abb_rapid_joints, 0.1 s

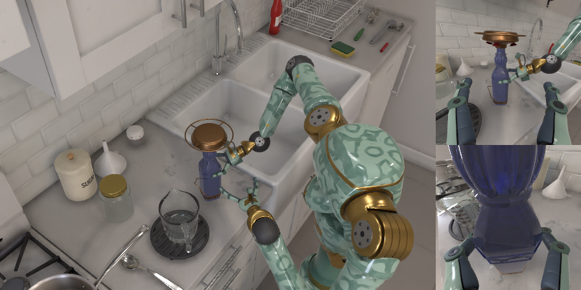R joints 56 96 -108 129 -57 -36 -140, 316 -301 132, 91 16 -38, 17 -99 0, 54, tips 0 -34 96, 0 31 96. L joints 22 20 -57 127 -134 33 -102, 261 -143 224, 21 -98 -7, -98 -21 0, 83, tips 0 50 96, 0 -49 97. Torso joints 524. Camera 439 616 1128, -11 -71 -70, -99 15 1
T_ROB_R: MoveAbsJ [56.0,96.2,-107.6,129.0,-57.4,-36.1,-139.7], vmax, fine, tool0;
T_ROB_R: g_MoveTo 54.3;
T_ROB_R: Set_thumb [0.0,-33.8,96.1];
T_ROB_R: Set_index [0.0,31.4,96.3];
T_ROB_L: MoveAbsJ [21.8,20.3,-56.5,127.2,-133.8,32.5,-102.4], vmax, fine, tool0;
T_ROB_L: g_MoveTo 83.2;
T_ROB_L: Set_thumb [0.0,49.6,96.4];
T_ROB_L: Set_index [0.0,-49.3,96.7];
Set_torso [524.3];

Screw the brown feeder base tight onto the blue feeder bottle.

T_ROB_R: MoveAbsJ [55.3,94.9,-108.1,128.8,-57.5,-37.8,-140.0], vmax, fine, tool0;
T_ROB_R: g_MoveTo 39.8;
T_ROB_R: Set_thumb [0.0,4.4,82.4];
T_ROB_R: Set_index [0.0,-17.9,67.4];
